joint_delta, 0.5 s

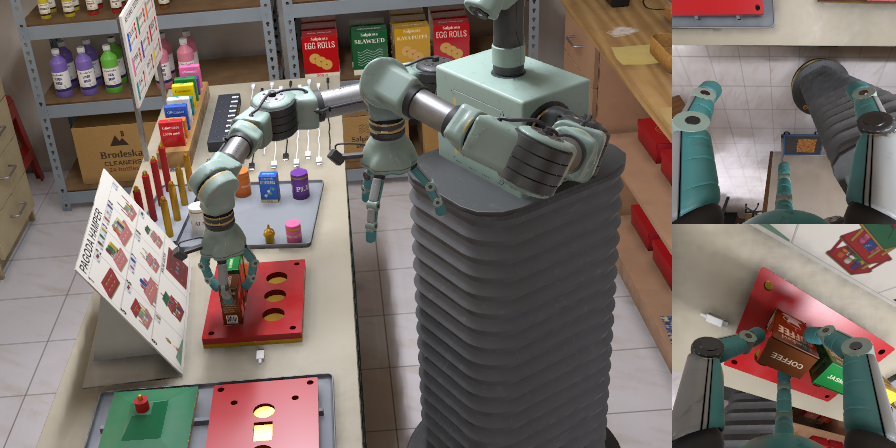R joints 91 19 -96 63 -119 102 -46, 624 -143 95, 1 0 -100, -53 -85 0, 51, tips 0 -32 146, 29 17 146, -30 17 146. L joints 115 37 -84 108 -111 130 -62, 422 163 329, 0 0 -100, 0 -100 0, 142, tips 0 82 147, 71 -41 147, -71 -41 147. Torso joints 374. Base. Camera 1207 1390 1124, -42 -77 -49, -85 52 -8

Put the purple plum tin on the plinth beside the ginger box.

R574572513608500581503507t500496500i503501500m498502500 L500499500501500500501500 B500500500
